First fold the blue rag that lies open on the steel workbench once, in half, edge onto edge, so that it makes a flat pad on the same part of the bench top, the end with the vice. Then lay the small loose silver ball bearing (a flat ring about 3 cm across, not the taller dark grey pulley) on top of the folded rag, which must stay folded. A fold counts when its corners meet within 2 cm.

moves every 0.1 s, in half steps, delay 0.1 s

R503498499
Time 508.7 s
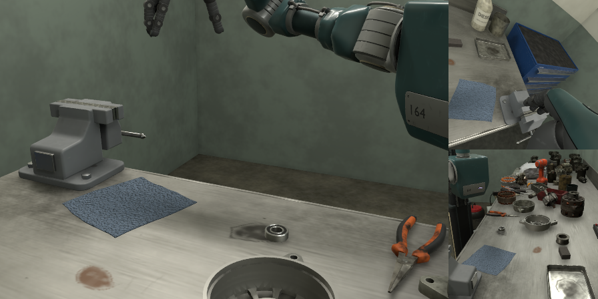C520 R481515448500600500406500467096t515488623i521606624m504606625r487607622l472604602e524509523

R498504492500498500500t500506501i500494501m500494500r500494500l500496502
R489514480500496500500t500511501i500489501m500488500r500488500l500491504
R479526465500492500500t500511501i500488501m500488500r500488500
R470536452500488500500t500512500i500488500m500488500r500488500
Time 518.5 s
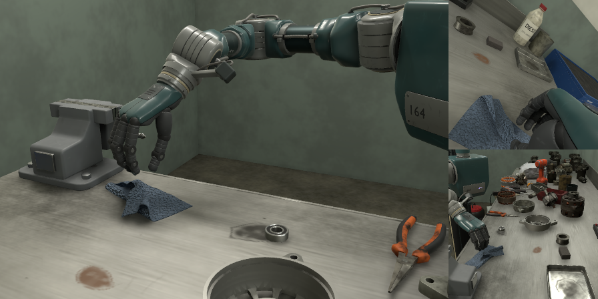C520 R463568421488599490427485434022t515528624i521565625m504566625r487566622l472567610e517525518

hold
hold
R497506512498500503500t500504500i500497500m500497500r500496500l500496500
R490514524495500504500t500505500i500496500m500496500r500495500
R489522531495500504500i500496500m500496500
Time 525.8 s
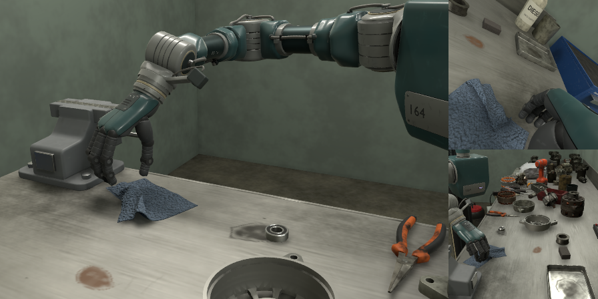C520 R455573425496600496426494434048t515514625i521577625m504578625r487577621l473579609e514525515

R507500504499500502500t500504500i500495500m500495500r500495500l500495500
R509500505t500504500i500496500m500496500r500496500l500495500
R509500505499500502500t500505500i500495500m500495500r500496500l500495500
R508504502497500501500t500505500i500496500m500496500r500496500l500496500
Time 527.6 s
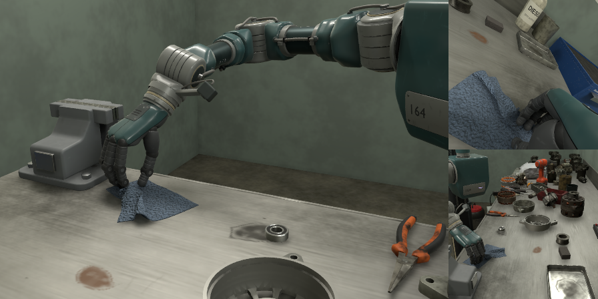C520 R457578427491599493426489434019t515531624i521564626m504565625r487565621l473567609e518527519

R503504499t500491501
R499504497501500498500t500490502i500503500r500503500l500503500
R499506495504500498500t500489501i500504500m500503500r500504500l500504500
R499506495504500498500t500489501
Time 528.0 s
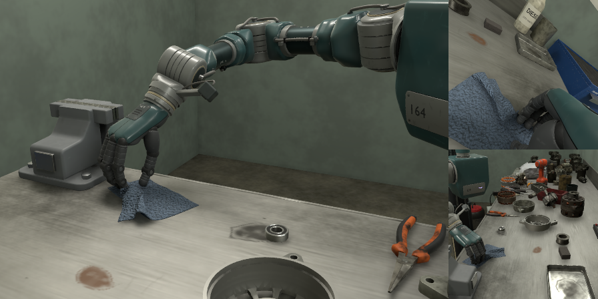C520 R457578426491599492426488434027t515526624i521568626m504568625r487568621l473570609e518527519

R499506495t500487500i500505500m500505500r500505500l500505500
R499506495503500499500t500490501i500502500m500503501r500502500l500502500
R499506495504500498500t501487500i500505500m500505500r500505500l500505500
R498506496t501490500i500503500l500503500
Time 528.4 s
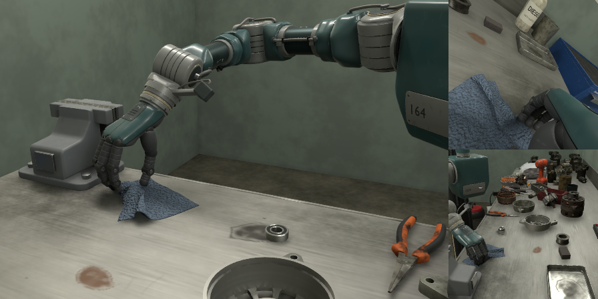C520 R455578425492600494426490434039t515518624i521572626m504572626r487573621l472574609e516527517

R498506496t501488500i500506500m500505500r500506500l500506500
R500506496m500504500
R502506497500500500500
Rt500496500
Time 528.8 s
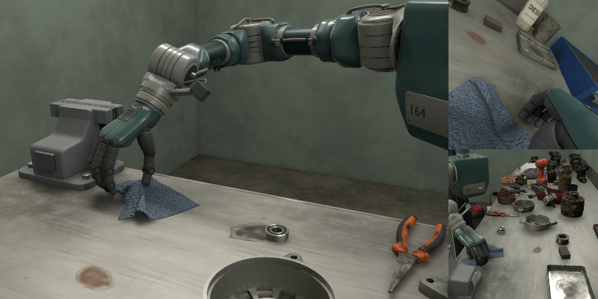C520 R454578424494600495426492434054t515509624i521578626m504578625r487579621l472581609e514527515

Rt500499500
R504506500500500500500t500501500
Rt500502500
R503504499t500503500
R504486498t500504500
R506468494500502500500t500503500i500497500m500497500r500497500l500497500
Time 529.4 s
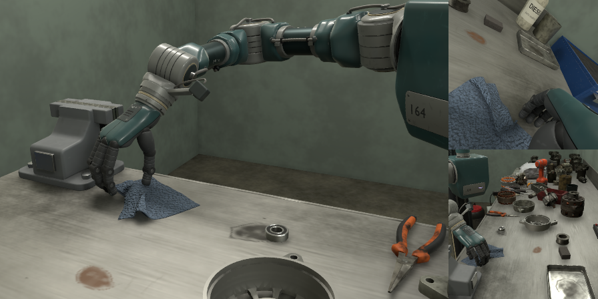C520 R455578425494600495426493434053t515510624i521578626m504578625r487579621l472581609e514527515

R506466490501514498500t500506500
R506478485502524497500t500506500i500495500m500495500r500495500l500495500
R507486481502530497500
R508490482502532497500t500505500i500495500m500495500r500495500l500495500
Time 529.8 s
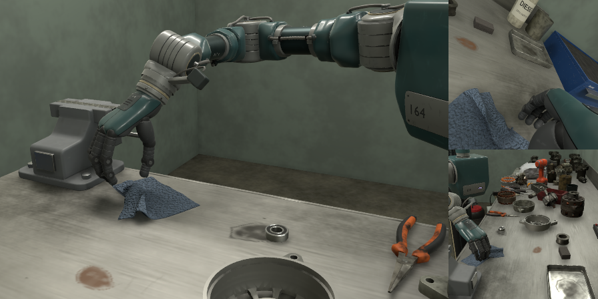C520 R455572422496600496418494443043t515517624i521574626m504574625r487575621l472577609e512526513

R509490480503532495500t500504500i500495500m500496500r500496500l500496500
R508492482505532496500t500504500
R507494483505530496500t500504500
R505496487503528495500t500502500i500498500
